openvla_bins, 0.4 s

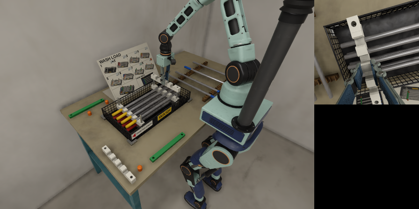R 51 -155 1106, 1 76 65, -70 47 -53, 23. Base. Camera 752, -1 -76 -65

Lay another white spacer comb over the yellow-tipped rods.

128 136 135 128 129 129 3 128 128 128
